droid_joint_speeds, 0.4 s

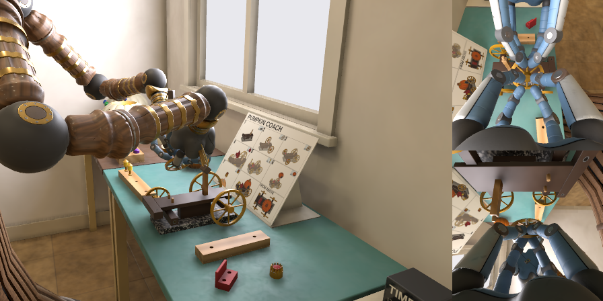R joints 86 58 -102 116 97 -71 -111, 514 -216 202, -2 72 -69, -73 46 50, 10, tips 0 -15 178, 13 -3 178, -1 15 178, -14 3 178. L joints 42 47 -97 118 59 -60 119, 511 -155 197, 4 -71 -71, -68 -54 50, 23, tips 0 21 177, 21 1 178, 0 -21 177, -22 1 177. Torso joints 462. Base. Camera 196 -1237 546, 39 87 -29, 91 -40 3

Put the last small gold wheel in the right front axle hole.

[0.04, 0.17, -0.04, 0.08, -0.07, -0.01, 0.95, 1.00, 0.000, 0.007, -0.005, -0.008, 0.003, -0.007, 0.001, -0.007, -0.007, 0.010, -0.006, -0.007, 0.36, -0.07, -0.51, 0.04, -0.26, 0.05, -0.03, 0.93, 0.000, -0.012, 0.003, -0.009, -0.002, 0.003, 0.000, 0.008, 0.003, 0.010, 0.000, 0.003, 0.001, 0.000, 0.000, 0.000]
